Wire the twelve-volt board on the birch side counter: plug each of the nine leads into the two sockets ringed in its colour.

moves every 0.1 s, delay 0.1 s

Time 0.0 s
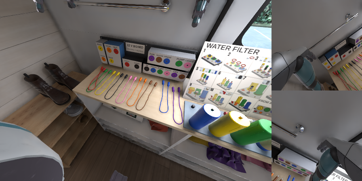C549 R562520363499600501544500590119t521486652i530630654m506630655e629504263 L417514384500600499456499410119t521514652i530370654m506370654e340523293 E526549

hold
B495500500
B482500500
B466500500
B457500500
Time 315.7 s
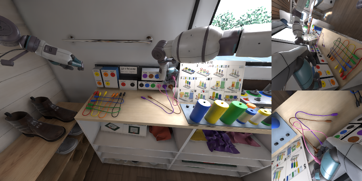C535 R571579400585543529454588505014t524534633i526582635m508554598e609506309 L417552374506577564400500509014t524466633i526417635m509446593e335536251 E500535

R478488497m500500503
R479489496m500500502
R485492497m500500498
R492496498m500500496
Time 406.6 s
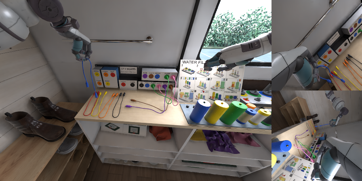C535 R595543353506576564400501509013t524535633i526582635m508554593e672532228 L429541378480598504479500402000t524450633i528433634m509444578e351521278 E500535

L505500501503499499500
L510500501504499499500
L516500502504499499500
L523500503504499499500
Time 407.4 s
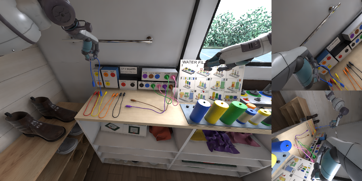C535 R595543353506576564400501509013t524535633i526582635m508554593e672532228 L444541381482597513482510402000t524450633i528433634m509444578e358519286 E500535

L549499509505499499500
L553499509505499499500
L553500509504499499500e534493530
L554500510504499499500e538491530
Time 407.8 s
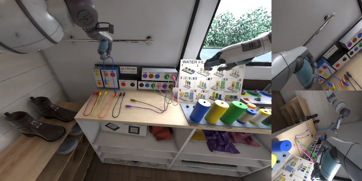C535 R595542353507576564400501509013t524535633i526582635m508554593e672532228 L464540385483597519484516403000t524450633i528433634m509444578e371517298 E500535

L554499510504499499500e540492529
L555500509504499500500i501503499e541494528
L553499509505499500500i500503499e543493526
L551498509505499499500e542493523
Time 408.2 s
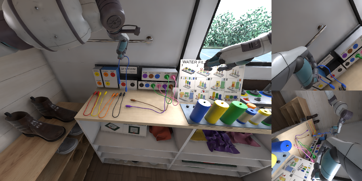C535 R595542353507576564400501509013t524535633i526582635m508554593e672532228 L486540389483596523486521403000t524450633i528433634m509444578e388513309 E500535

L547500508504499499500e539496520
L542500507504499499500e536497517
L537500506505499499500e532498514
L531499505505499499500e528497511
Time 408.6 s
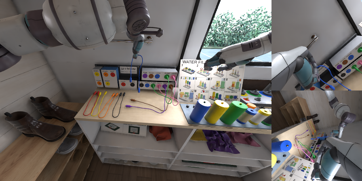C535 R595542353507576564400501509013t524535633i526582635m508554593e671532228 L505540392483594528488526404000t524450633i528433634m509444578e403512316 E500535

L526500504505499499500
L519500503504499500500
L514500502504499500500
L508499501504499499500
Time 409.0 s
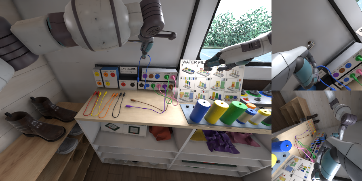C535 R595543353506576564400501509013t524535633i526582635m508554593e672532228 L515540394483593533489532406000t524450633i528433634m509444578e410512319 E500535

L504500500505499499500
L500501500505499500500
L500502499504499500500
L500506500502499500500
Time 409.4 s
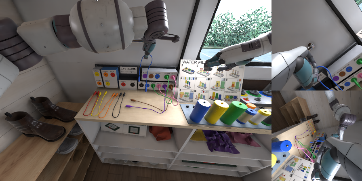C535 R595543353506576564400501509013t524535633i526582635m508554593e672532228 L516540394483591539491538408000t524450633i528433634m509444578e411512320 E500535

L500512500
L500519501e499506501
L500522501
L500524499499500500500
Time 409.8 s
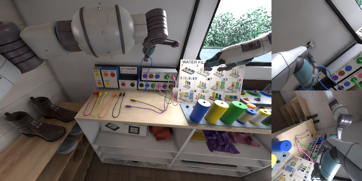C535 R595542353506576564400501509013t524535633i526582635m508554593e672532228 L516544394483590540492539408000t524450633i528433634m509444578e411514320 E500535

L499525496497500500500
L499526493495500500500e499509502
L498526490494500501500
L498526484493500501500
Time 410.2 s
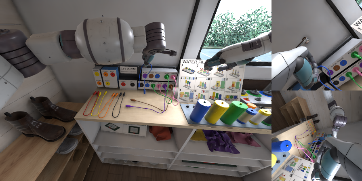C535 R595542353506576564400501509013t524535633i526582635m508554593e672532228 L516554393483591537492536407000t524450633i528433634m509444578e410518321 E500535

L496526478491500501500
L495524470489500501500e493508499
L494523464488500501500e492505498
L494522461488500501500t501495497i501504498e492506498
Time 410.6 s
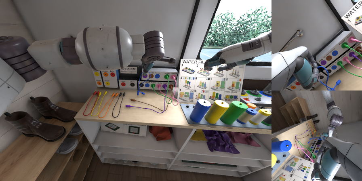C535 R595542353506576564400501509013t524535633i526582635m508554593e672532227 L514566382481595524491523403000t524450633i528433634m509444578e407523320 E500535

L494522461488500501500t501494497i501505498e494509499
L494523462488500501500t501493496i501506497e494510499
L494526462489500501500t501492496i501507497e494512499
L494529464491500501500t501491495i501508496e495513499
